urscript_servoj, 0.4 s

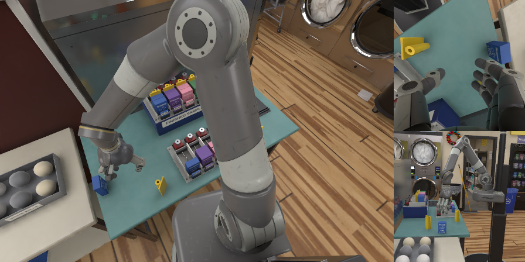R joints -6 31 48 122 -47 46 -10, 367 333 1003, 1 3 -100, 26 97 4, 65, tips 0 -45 176, 30 43 178, 0 43 178, -30 43 178. Torso joints 847. Base. Head -14 56. Camera 9 139 1704, 54 -14 -83, -25 -97 0
servoj([-0.0983, 0.5365, 0.8367, 2.1312, -0.8182, 0.8048, -0.1814])
rq_move(147)
set_thumb([0.000, -0.045, 0.176])
set_index([0.030, 0.043, 0.178])
set_middle([0.000, 0.043, 0.178])
set_ring([-0.030, 0.043, 0.178])
set_torso([0.847])
set_base([0.000, 0.000, 0.0000])
set_head([-0.2521, 0.9778])

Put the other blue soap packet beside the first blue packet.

servoj([-0.2758, 0.6823, 0.8343, 1.9171, -0.9122, 0.9362, -0.3789])
rq_move(146)
set_thumb([0.000, -0.046, 0.176])
set_base([0.000, 0.000, -0.0002])
